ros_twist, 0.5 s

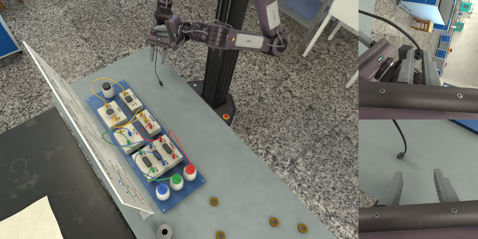R 366 0 110, 45 30 -84, 56 -83 0, 46. L 367 36 316, 32 -87 -38, 14 -35 93, 11. Base. Camera 835 797 1046, -32 -42 -85, -80 60 1

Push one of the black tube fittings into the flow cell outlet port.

right_twist: {linear: {x: 0.004, y: 0.128, z: -0.015}, angular: {x: 0.01, y: 0.00, z: 0.16}}
right_gripper: {position: 0.046}
left_twist: {linear: {x: 0.001, y: 0.016, z: 0.098}, angular: {x: 0.00, y: -0.02, z: 0.00}}
left_gripper: {position: 0.000}
cmd_vel: {linear: {x: 0.000, y: 0.000}, angular: {z: 0.000}}
